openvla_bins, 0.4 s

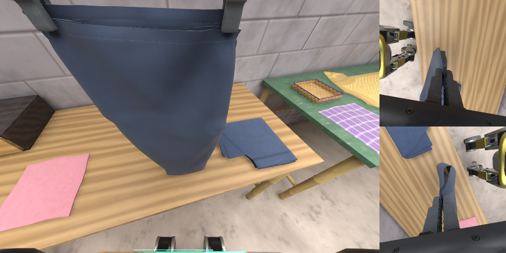R 52 -138 163, 0 63 77, 1 77 -63, 5. L -184 -139 161, 0 63 78, -1 -78 63, 5. Base. Head 0 48. Camera 1335, 0 -67 -74

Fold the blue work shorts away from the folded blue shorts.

128 128 128 128 128 128 15 128 128 128 128 128 128 16 128 128 128 128 128
